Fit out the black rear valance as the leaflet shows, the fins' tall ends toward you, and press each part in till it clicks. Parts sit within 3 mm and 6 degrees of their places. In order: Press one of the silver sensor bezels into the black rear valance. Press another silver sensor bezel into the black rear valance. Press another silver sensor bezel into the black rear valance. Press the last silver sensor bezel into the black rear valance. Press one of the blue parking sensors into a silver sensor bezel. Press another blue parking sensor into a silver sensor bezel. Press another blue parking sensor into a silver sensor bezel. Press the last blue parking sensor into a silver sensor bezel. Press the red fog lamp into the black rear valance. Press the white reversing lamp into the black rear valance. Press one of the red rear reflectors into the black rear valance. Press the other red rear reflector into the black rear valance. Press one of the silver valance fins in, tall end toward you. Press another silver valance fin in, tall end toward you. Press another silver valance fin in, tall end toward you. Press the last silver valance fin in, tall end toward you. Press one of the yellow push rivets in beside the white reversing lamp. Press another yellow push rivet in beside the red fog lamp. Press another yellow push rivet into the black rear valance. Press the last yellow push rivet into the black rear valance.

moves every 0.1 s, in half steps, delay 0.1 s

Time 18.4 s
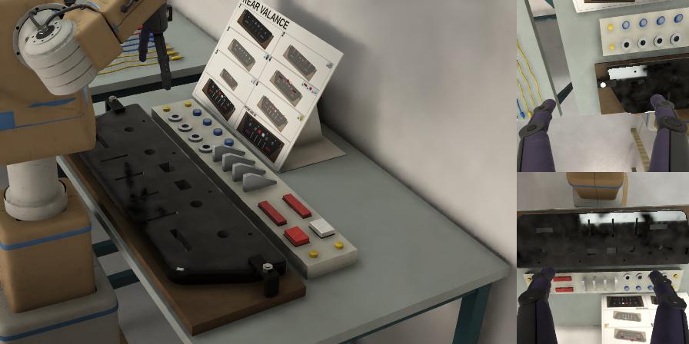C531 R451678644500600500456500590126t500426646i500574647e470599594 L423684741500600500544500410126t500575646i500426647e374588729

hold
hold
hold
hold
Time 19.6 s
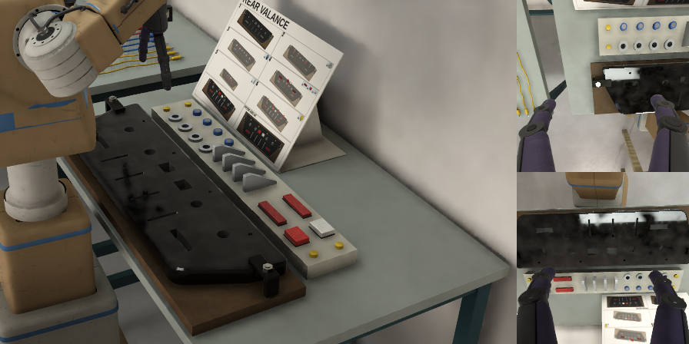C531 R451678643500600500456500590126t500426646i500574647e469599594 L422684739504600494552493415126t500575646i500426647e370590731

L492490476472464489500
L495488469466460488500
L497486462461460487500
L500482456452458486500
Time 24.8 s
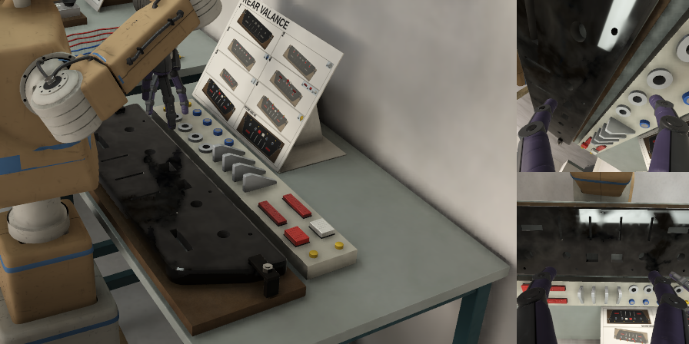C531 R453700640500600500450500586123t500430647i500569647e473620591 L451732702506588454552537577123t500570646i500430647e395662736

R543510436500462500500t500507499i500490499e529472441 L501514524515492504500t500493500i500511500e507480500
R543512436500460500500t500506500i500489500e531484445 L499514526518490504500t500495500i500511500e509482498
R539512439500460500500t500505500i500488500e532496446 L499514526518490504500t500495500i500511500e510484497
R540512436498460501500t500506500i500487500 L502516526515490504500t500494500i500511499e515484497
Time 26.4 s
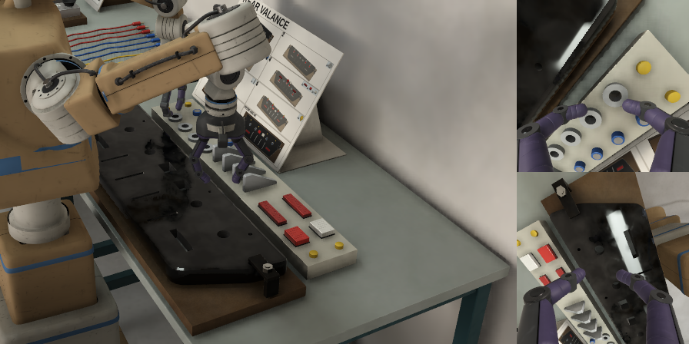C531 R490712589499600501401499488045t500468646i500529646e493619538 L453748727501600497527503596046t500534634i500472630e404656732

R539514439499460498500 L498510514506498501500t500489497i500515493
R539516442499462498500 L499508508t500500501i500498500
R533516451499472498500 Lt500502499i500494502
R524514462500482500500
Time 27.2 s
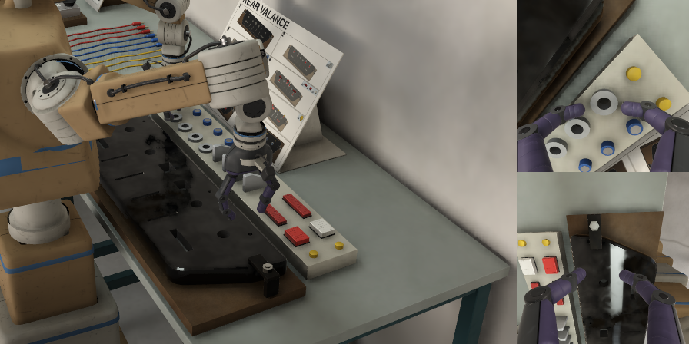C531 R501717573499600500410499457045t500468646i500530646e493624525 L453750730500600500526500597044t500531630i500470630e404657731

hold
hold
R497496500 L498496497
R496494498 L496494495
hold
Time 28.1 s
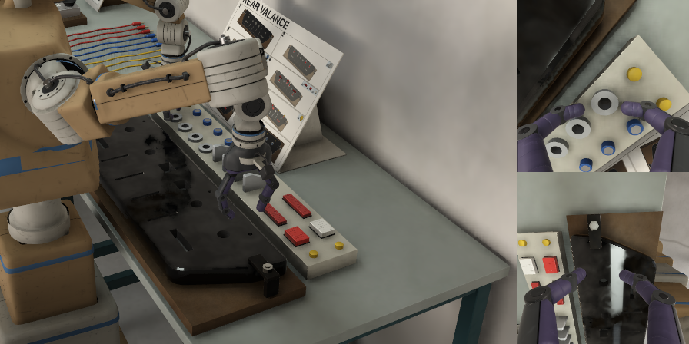C531 R501717573500600500410500457045t500468646i500530646e493624524 L453750729500600500526500597044t500531630i500470630e404657731

L500518503
L500510500
L499502498500500500500
hold
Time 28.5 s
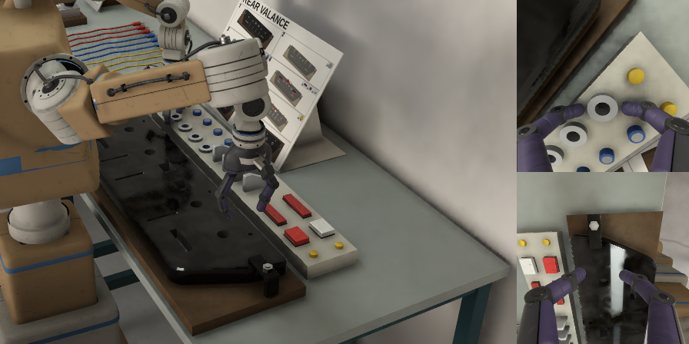C531 R501717573499600500410500457045t500468646i500530646e493624525 L453754730500600500526500597044t500531630i500470630e405659731

hold
Lt500493500i500505500
hold
hold
Lt500502500i500500501
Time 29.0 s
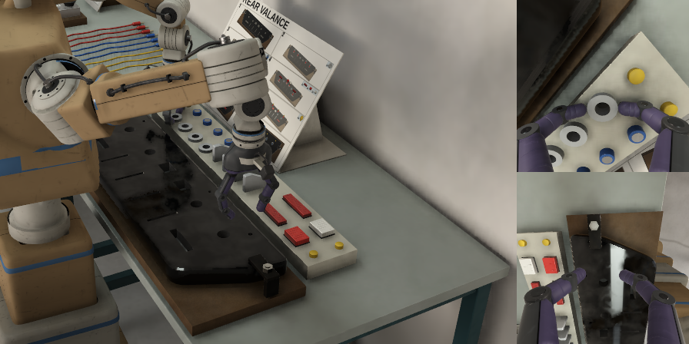C531 R501717573499600500410500457045t500468646i500530646e493624525 L453754730500600500526500597036t500526630i500473630e405659730

Lt500500499i500503499
Lt500498499i500507498
Lt500496498
Lt500495499i500507498
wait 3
L497486500
L495470496
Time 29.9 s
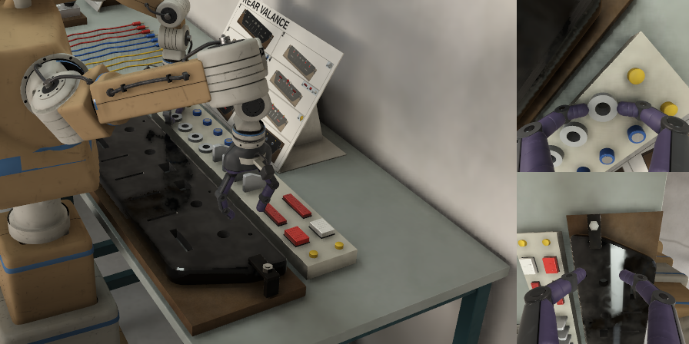C531 R500717573499600500410500457045t500468646i500530646e493624525 L453754730500600500526500597033t500525630i500475630e405659730

L487452485504500499500
L473440470508500497500e477460517
L455448449510500497500e479456515
L438466429513500498500e484458509
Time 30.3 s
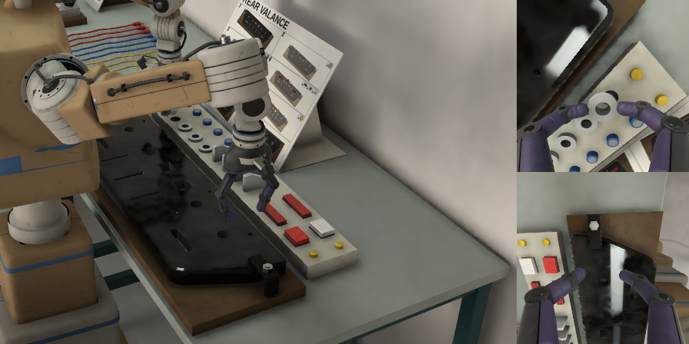C531 R501717573499600500410499457045t500468646i500530646e493624525 L450744726502600504526496596033t500525630i500475630e402654733

L428484419513500498500e497474502
Re502498506 L427494417513500498500e514478492
Re501502504 L431500424512500499500e533482481
L436504430512500499500e551482468
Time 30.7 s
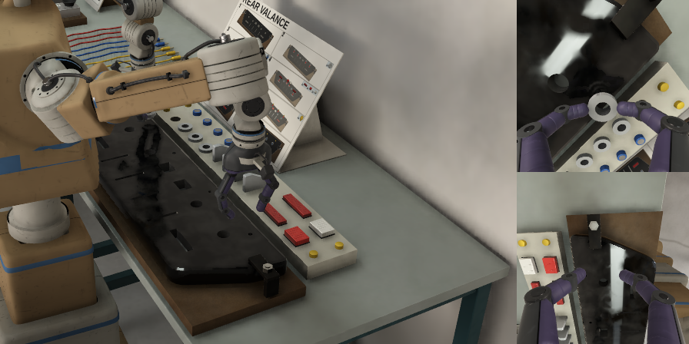C531 R500717573499600500410499457045t500468646i500530646e493623525 L436742710504599514526485595033t500525630i500475630e400647734

L452504446e546490468
L467506462503498500500
L481504481
hold
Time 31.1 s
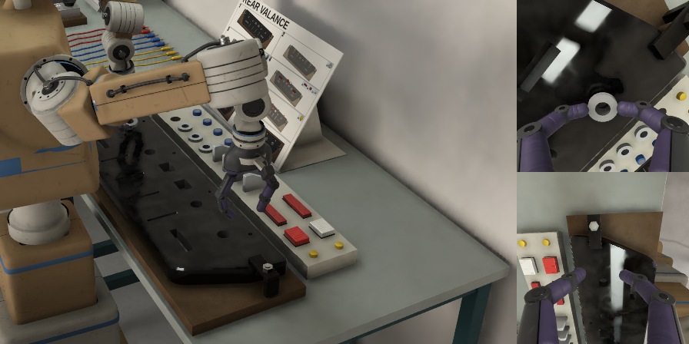C531 R501717573499600500410500457045t500468646i500530646e493624525 L427743700505598519525480595033t500525630i500475630e409645728

hold
L499498498
hold
L500500500
L500504503
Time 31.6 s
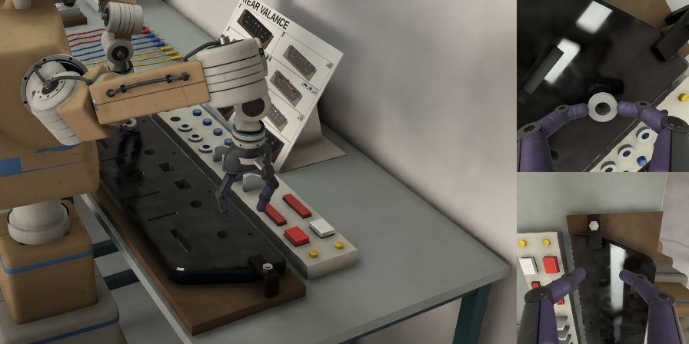C531 R501717573499600500410500457045t500468646i500530646e493624525 L427743700505598519525481595033t500525630i500475630e409645728

L498506501
L497504500
L498502497
L496500495
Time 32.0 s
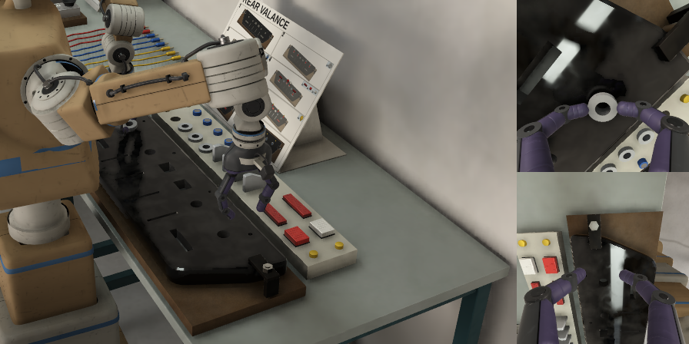C531 R501717573499600500410500457045t500468646i500530646e493624525 L427744701505598518525481595033t500525630i500475630e409646728

L495500496496500501500
L497502500488500501500
L498504504478500507500
L498502504472500509500
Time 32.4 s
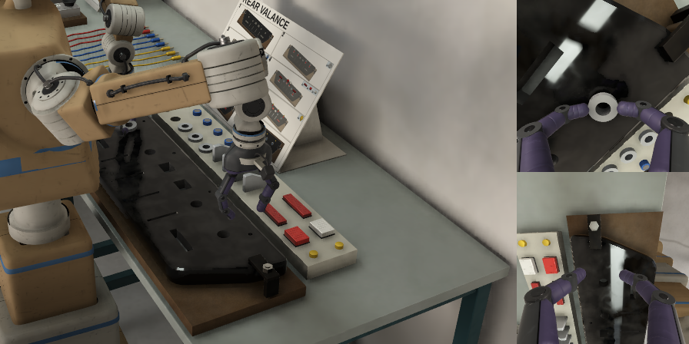C531 R501717573499600500410500457045t500468646i500530646e493624525 L427745700504599515525484596033t500525630i500476630e407647730

L500500503478500504500
hold
hold
hold
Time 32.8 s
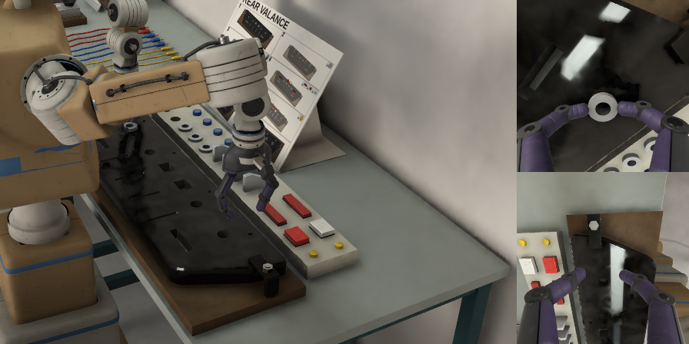C531 R500717573500600500410500457045t500468646i500530646e493624524 L427746701501600501525499597033t500525630i500475630e398648735

hold
Lt500496498i500505498
L497500500t500499500i500502500
L497502500t500501500i500499500
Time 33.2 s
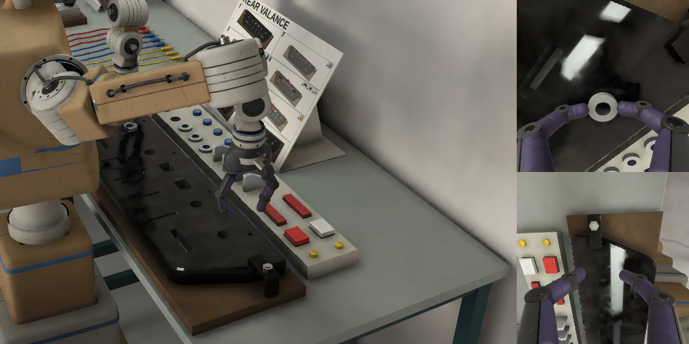C531 R501717573499600500410500457045t500468646i500530646e493624525 L427746700501600501525499597033t500525630i500475630e398648735

L499502498t500503500i500497500
Lt500504500i500496500
hold
Li500498500
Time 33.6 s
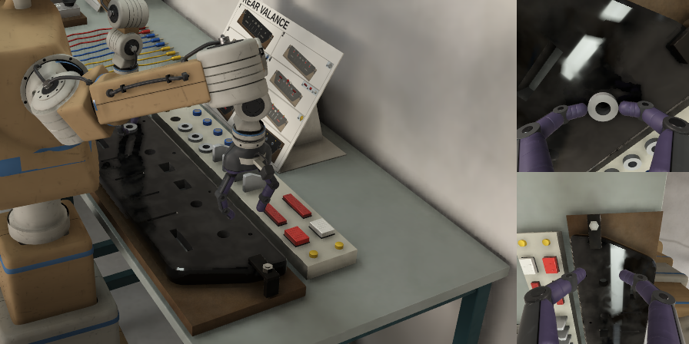C531 R501717573499600500410500457045t500468646i500530646e493624525 L427746700501600501525499597040t500529630i500472630e398648735

L497496500
L497486500i500499500
L501476502
L526474511
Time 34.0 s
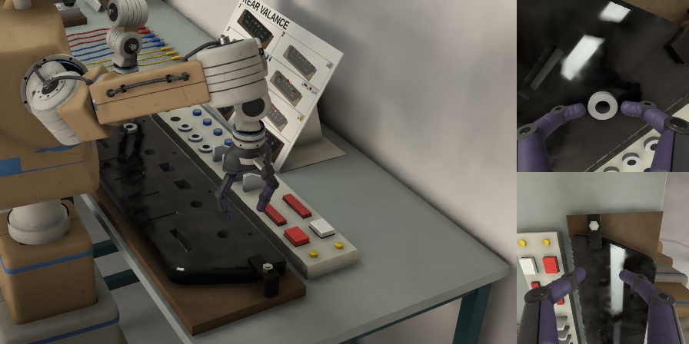C531 R500717573499600500410500457045t500468646i500530646e493624525 L427744701501600501525499597043t500530630i500471630e398647735

L552478524498502501500
L573486535
L585492541e537492480
L589498544e549494469
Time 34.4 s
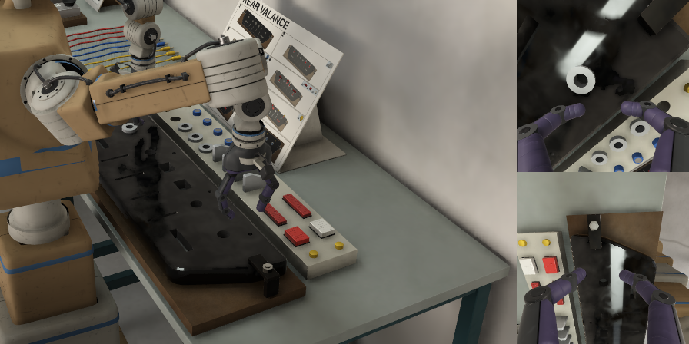C531 R501717573500600500410500457045t500468646i500530646e493624525 L439742706500600500526500597043t500530630i500471630e400645734

L588506542
L577520537
L564530530
L537536520
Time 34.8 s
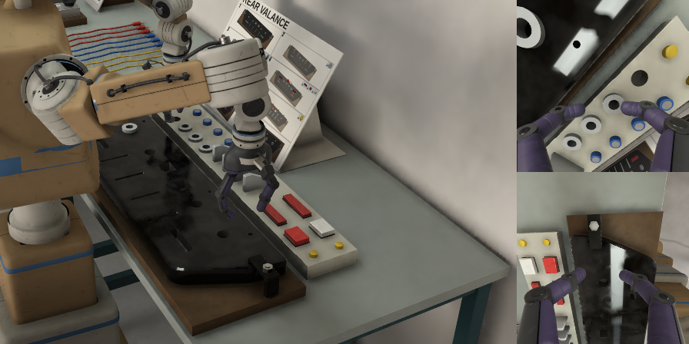C531 R501717573500600500410500457045t500468646i500530646e493624525 L456744715499600500526501597043t500530630i500471630e410646727

L517534510
L502520503
hold
hold
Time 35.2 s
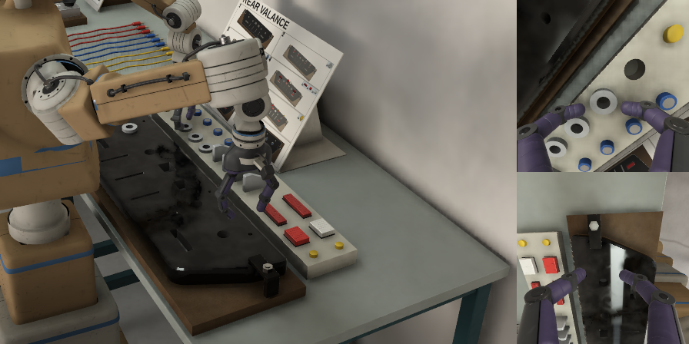C531 R501717573500600500410500457045t500468646i500530646e493624524 L460750717500600500526500597043t500530630i500471630e415651724

L497498500500500500500
hold
hold
L498508497
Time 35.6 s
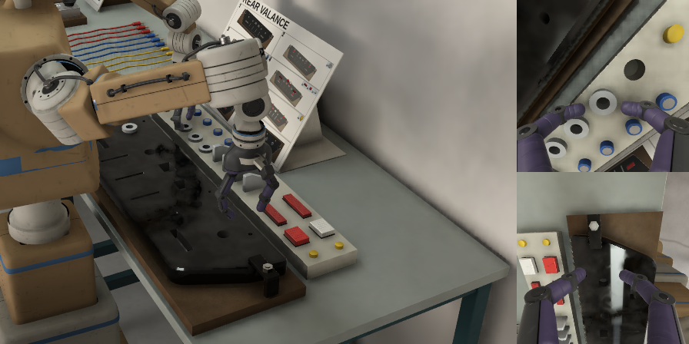C531 R501717573499600500410500457045t500468646i500530646e493624524 L460750717500600500526500597043t500530630i500471630e415651724

L496518498
L497516500
L498508501
hold
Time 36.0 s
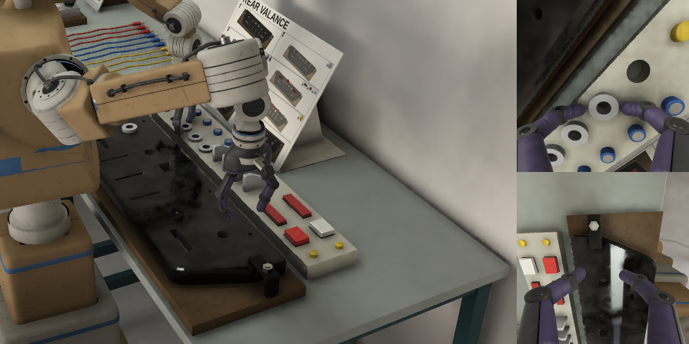C531 R501717573499600500410500457045t500468646i500530646e493624525 L460753717500600500526500597043t500530630i500471630e415653723

hold
Lt500494500i500505501
hold
Li500505500
Lt500502500i500501500
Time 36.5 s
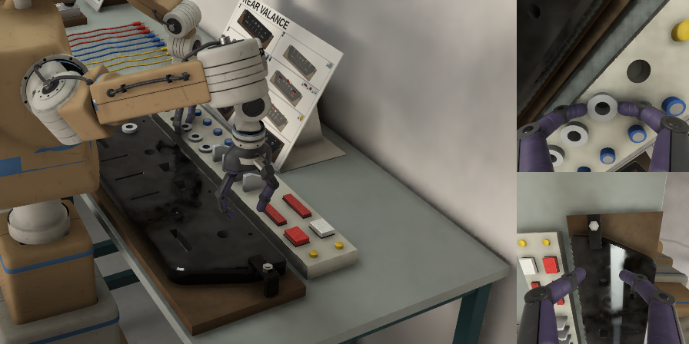C531 R501717573499600500410500457045t500468646i500530646e493624525 L460754717500600500526500597035t500526630i500474631e416653723

L497500500t500500499i500503499
Lt500497498i500506497
Li500507497
Lt500495499i500507498
hold
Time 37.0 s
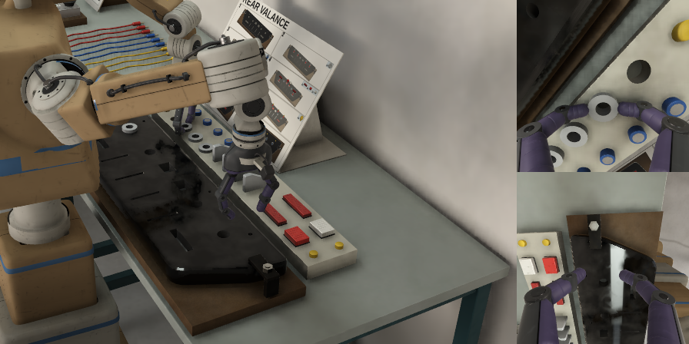C531 R501717573499600500410500457045t500468646i500530646e493624525 L460754717500600500526500597034t500526629i500476629e416653723

hold
L497496500
L497486500
L495470496
L491452484502500499500
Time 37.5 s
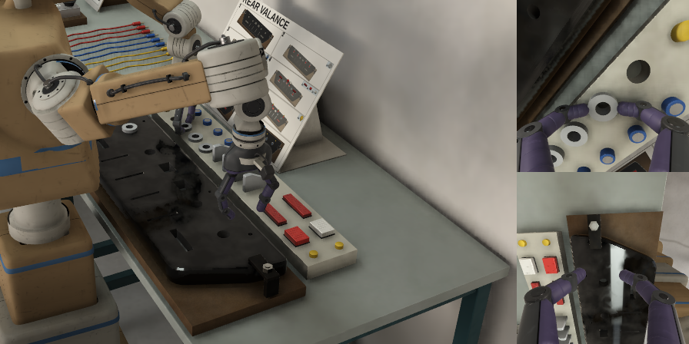C531 R501717573499600500410500457045t500468646i500530646e493624525 L460753717500600500526500597033t500526630i500475630e415653723

L485442466506500498500
L473452440509500498500
L465466419510500497500
L460482408510500497500e522488479
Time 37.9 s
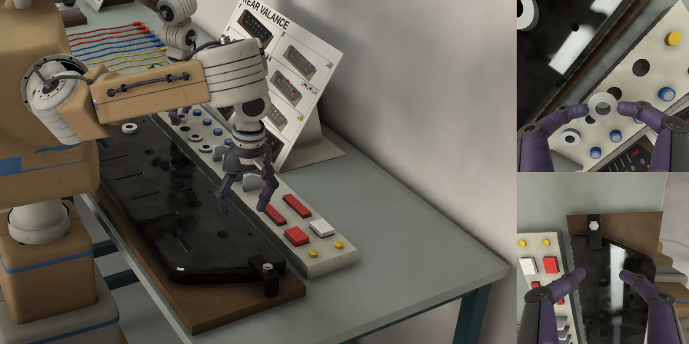C531 R500717573499600500410500457045t500468646i500530646e493624524 L458744710501600504526496596033t500526630i500475630e413646725

L460492405510500497500e537492463
L461498407512500499500
L461498407510500497500e554496435
L462500411509500498500e554490428
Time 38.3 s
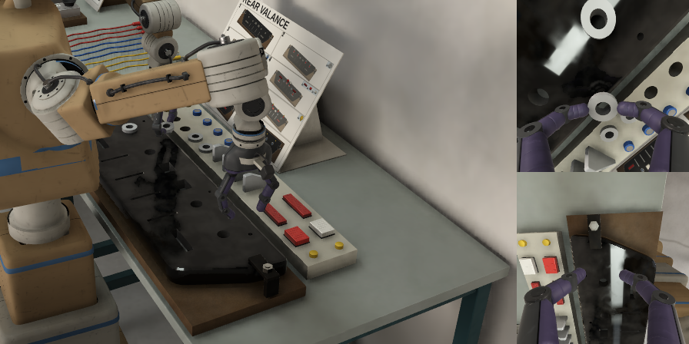C531 R501717573499600500410500457045t500468646i500530646e493624525 L450741691504599512526487596033t500525630i500475630e420644718

L465502422507500500500e550484423
L472504441506500501500e539486434
L480506460e524496455
L489504481e510500480
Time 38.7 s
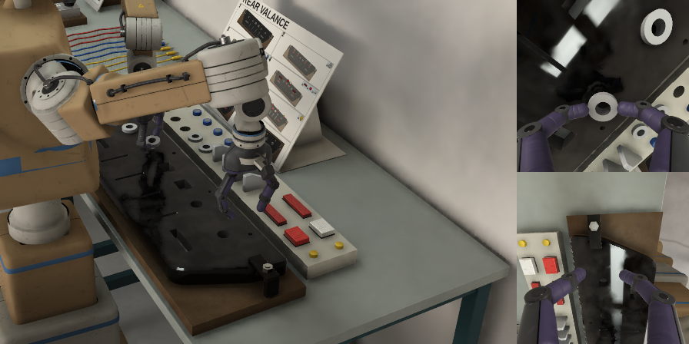C531 R501717573499600500410500457045t500468646i500530646e493624525 L444742675505598518526481595033t500525630i500475630e430642703

hold
hold
hold
hold
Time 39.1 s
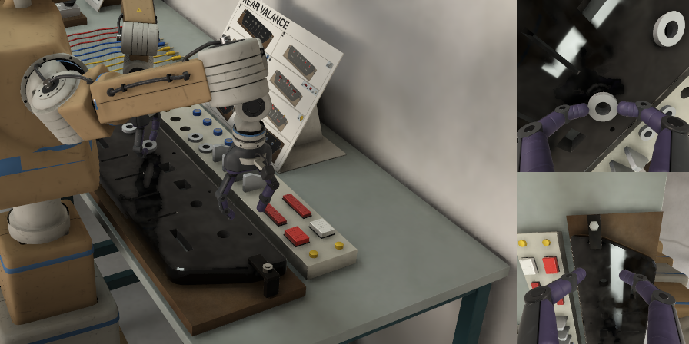C531 R501717573499600500410500457045t500468646i500530646e493624525 L443743673505598518526481595033t500525630i500475630e431642701

hold
hold
L498498504
hold
hold
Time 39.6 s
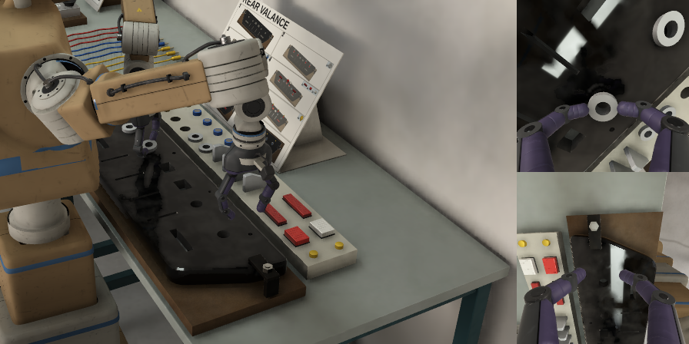C531 R501717573499600500410500457045t500468646i500530646e493624525 L443743673505598518526481595033t500525630i500475630e431642701

L497498500
hold
L498500501
L500502503502500499500
L498504504
L497504502
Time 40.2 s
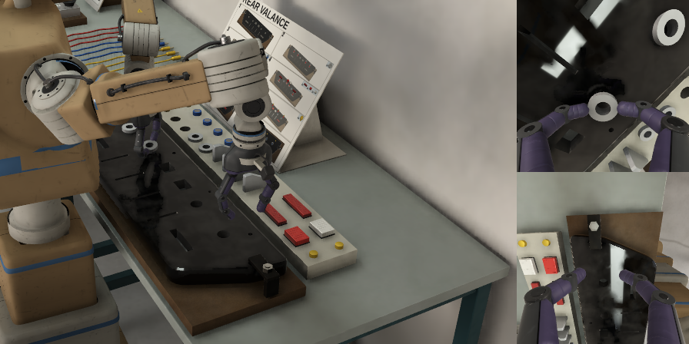C531 R501717573499600500410500457045t500468646i500530646e493624525 L443744673505598519526480595033t500525630i500475630e431642701

L497502500
L496502495
L496502495497500500500
L496502498491500502500
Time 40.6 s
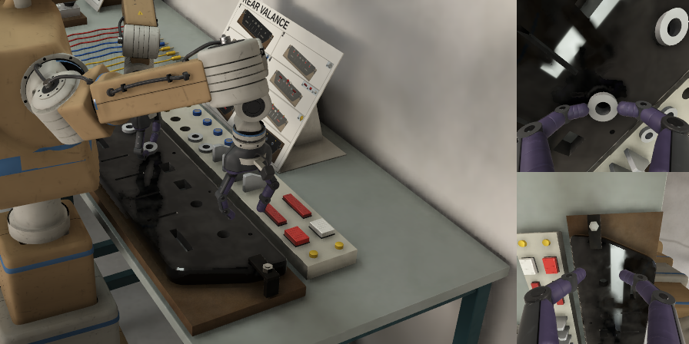C531 R501717573499600500410500457045t500468646i500530646e493624525 L443745673505598519526480595033t500525630i500475630e432643700

L497502502484500505500
L498502507473500507500t500497498i500504499
L499502506475500506500t500498499i500502500
L498500504484500502500
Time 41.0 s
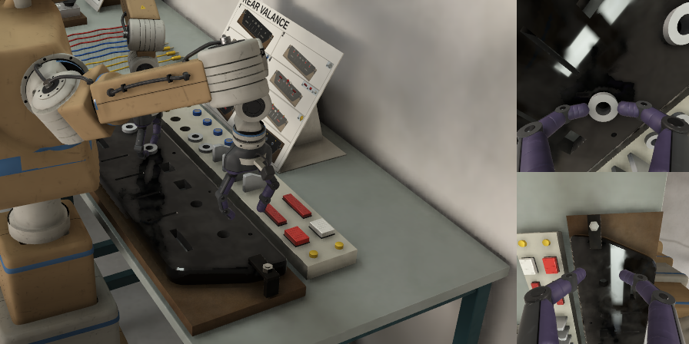C531 R501717573499600500410500457045t500468646i500530646e493624525 L443746673501600506526494596034t500526630i500476630e428644708

hold
L497496500
hold
hold
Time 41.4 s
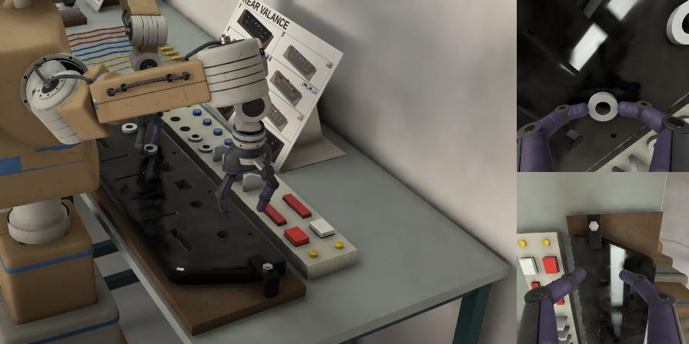C531 R501717573499600500410500457045t500468646i500530646e493624525 L443746673501600501526499596034t500526630i500475631e425645713

hold
L497500500t500499500i500502500
L497502500t500499500i500501500
L497502500t500502500i500498500
Lt500504500i500496500
Lt500504500i500496500
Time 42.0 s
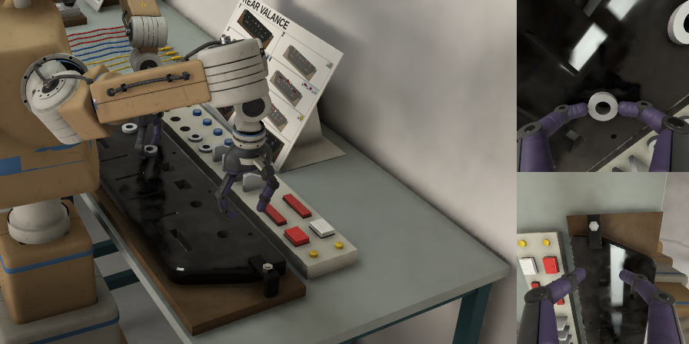C531 R501717573499600500410500457045t500468646i500530646e493624525 L443746673501600501526499596037t500527630i500474631e425645712

hold
Li500497500
L498492501
L498482501
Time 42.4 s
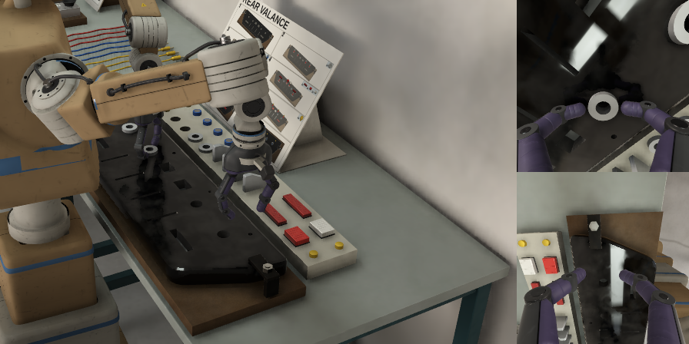C531 R501717573499600500410500457045t500468646i500530646e493624525 L443746673501600501526499596044t500531630i500470631e425645712

L497468502
L497454500i500501500
L497460500
L497476500
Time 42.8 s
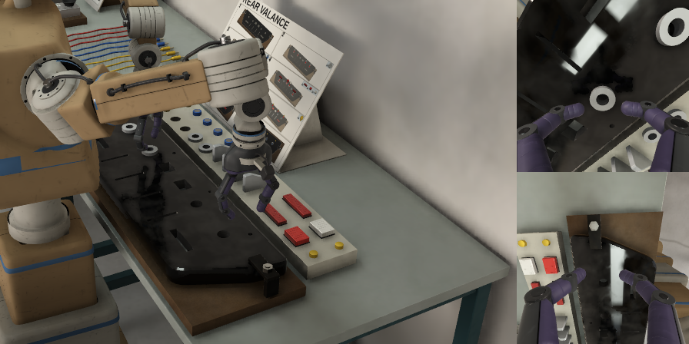C531 R501717573499600500410500457045t500468646i500530646e493624525 L443739673501600501526499596044t500531630i500470631e424641713

hold
L498498501
hold
B500497499
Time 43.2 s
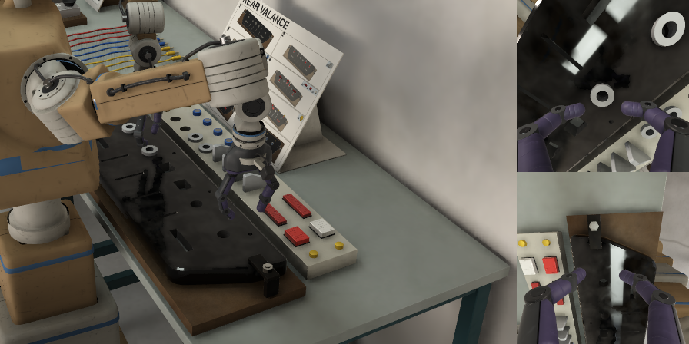C531 R501717573499600500410500457045t500468646i500530646e493624525 L443738673501600501526499596044t500531630i500470631e423639713

B501487498
B503474495
B504460493
B505449490
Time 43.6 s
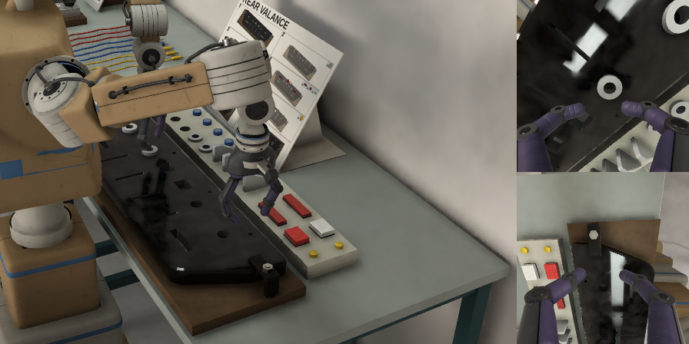C531 R503716567500600500409500458045t500468646i500530646e495624520 L447738668501600501527499596044t500531630i500470631e427639709

B505442489
B506436488
B506435488
B506439488
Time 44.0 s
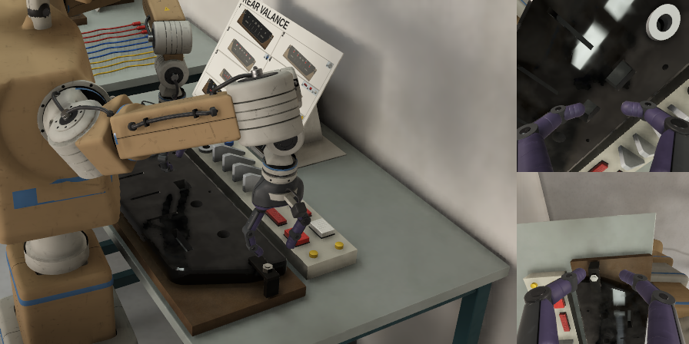C531 R515717541499600500408500460045t500468646i500530646e504624496 L462738644501600501530499595044t500531630i500470631e442639688

B505444489
B504454491
B503466494
B502480496
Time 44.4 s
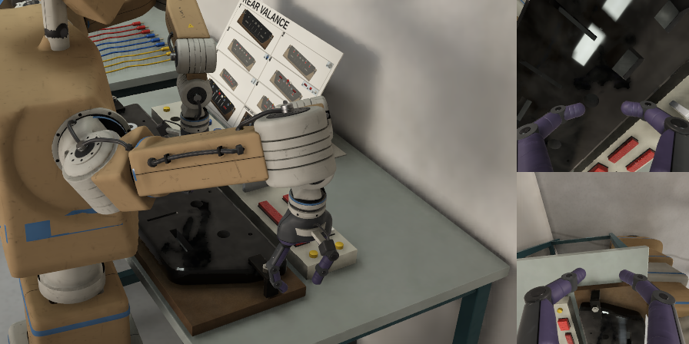C531 R525717519499600500407500463045t500468646i500530646e513624474 L474738623501600501533499594044t500531630i500470631e456639667

R496496505499500498500
hold
hold
hold
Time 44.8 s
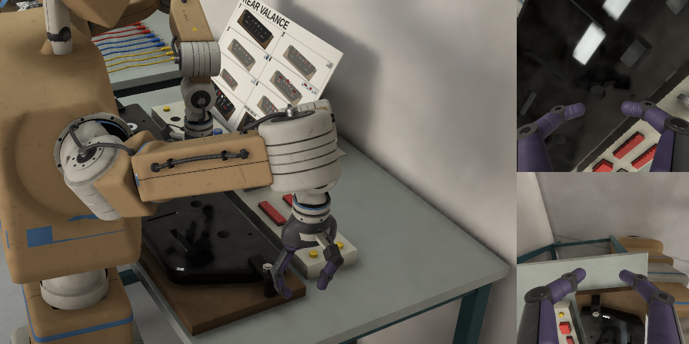C531 R526717517500600500407500463045t500468646i500530646e515623469 L475738621501600501533499594044t500531630i500470631e459639663

hold
hold
hold
hold
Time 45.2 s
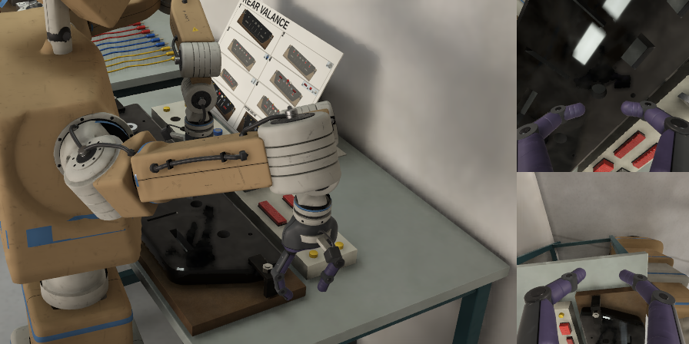C531 R526717516500600500407500464045t500468646i500530646e514624469 L476738620501600501533499594044t500531630i500470631e459639662

L495500524
L493504548
L491506576500498500500
L488508596500496500500
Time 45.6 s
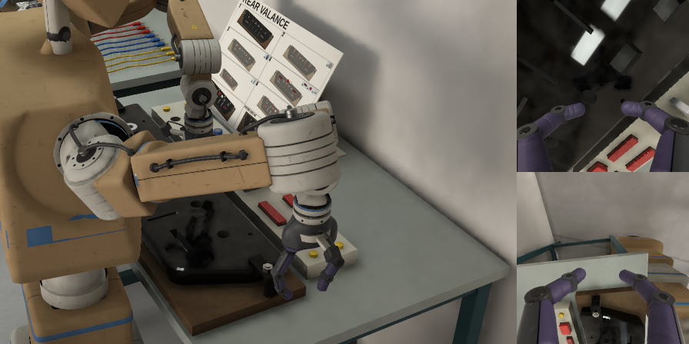C531 R526717516500600500407500463045t500468646i500530646e514624469 L475739627501600501533499594044t500531630i500470631e457639666

L487508604
L487510604500498500500
L487510607500496500500
L488510606
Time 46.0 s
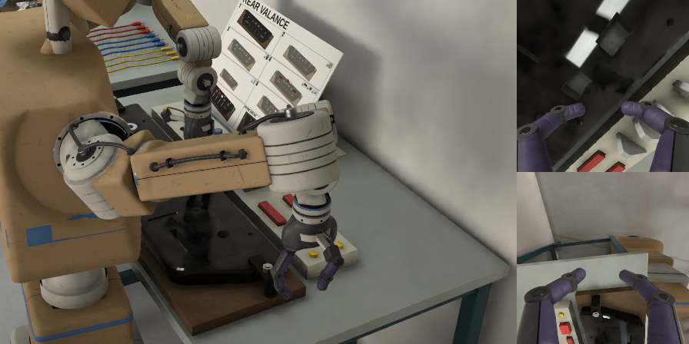C531 R526717516500600500407500463045t500468646i500530646e514624469 L473741651500600500531500595044t500531630i500470631e440641682

L487508604500498500500
L487508604500496500500
L488508606
L489510603e460526520
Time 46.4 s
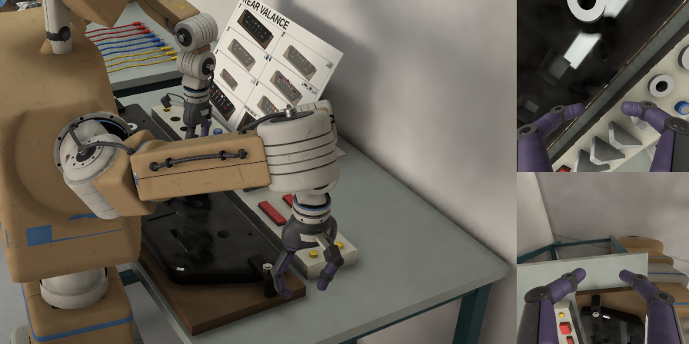C531 R526717516500600500407500463045t500468646i500530646e514624469 L471743670500600499529501596044t500531630i500470631e431643688

L489510603502498499500
L488510601503496500500
L491510596
L491514586502498499500e497522500
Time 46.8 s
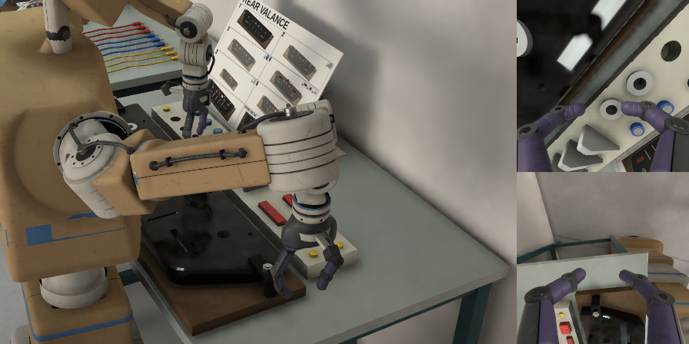C531 R526717516500600500407500463045t500468646i500530646e514624469 L468747694500600499527501596044t500531630i500470631e423647691

L492516563502498499500e503526500
L492518540e509520498
L497508517
L500502503
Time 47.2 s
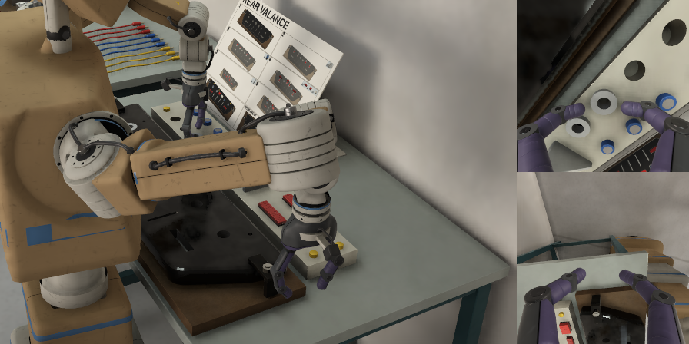C531 R526717516500600500407500463045t500468646i500530646e514624469 L467750704500600499526501596044t500531630i500470631e423650691

hold
hold
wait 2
L499496496
L498496494
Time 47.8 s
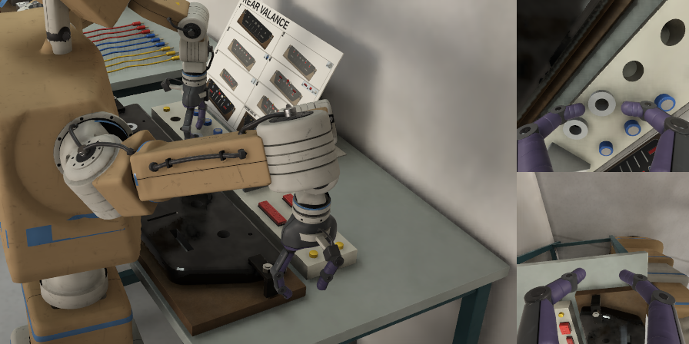C531 R526717516500600500407500463045t500468646i500530646e514624469 L468750704500600500526500596044t500531630i500470631e423651691

hold
hold
hold
L500506497
L500516497
